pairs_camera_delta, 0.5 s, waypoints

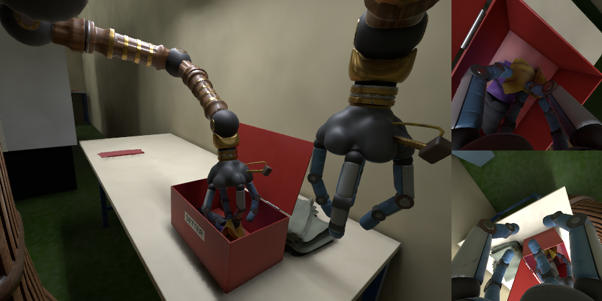R 204 105 391, -7 96 29, -82 -22 54, 33, tips 0 -35 179, 58 0 179, 0 17 179, -57 0 179. L 24 205 661, 10 99 6, 44 1 -90, 0, tips 0 9 179, 52 0 179, -3 -10 179, -53 0 179. Base. Camera 496, 6 -96 -28

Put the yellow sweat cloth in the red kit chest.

R: position x=+0 y=+0 z=+0 | L: position x=-17 y=+10 z=+36 rotation rx=-1.5 ry=-5.9 rz=-1.1 thumb thumb_x=+0 thumb_y=-22 thumb_z=-15 index index_x=+0 index_y=+0 index_z=+0 middle middle_x=+3 middle_y=+31 middle_z=-22 ring ring_x=+0 ring_y=+0 ring_z=+0
